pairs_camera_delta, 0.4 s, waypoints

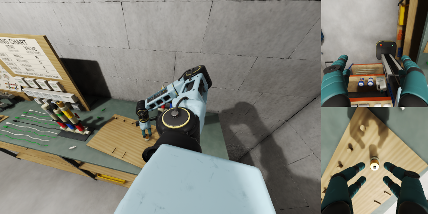R -96 170 721, 0 73 68, 31 65 -70, 39, tips 19 -28 131, 19 28 131, -19 28 131, -19 -28 131. L -301 381 -14, 0 73 68, 27 -65 71, 112, tips 19 66 131, 19 -66 131, -19 -66 131, -19 66 131. Base. Head -74 43. Camera 716, 0 -73 -68

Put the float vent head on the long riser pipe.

R: position x=+1 y=+6 z=+7 rotation rx=+0.0 ry=-0.3 rz=-0.4 grip=-6 thumb thumb_x=+0 thumb_y=+5 thumb_z=+0 index index_x=+0 index_y=-5 index_z=+0 middle middle_x=+0 middle_y=-5 middle_z=+0 ring ring_x=+0 ring_y=+5 ring_z=+0 | base forward=+0 left=+0 turn_left=+0.0 | head pan=+0.2 tilt=+0.0
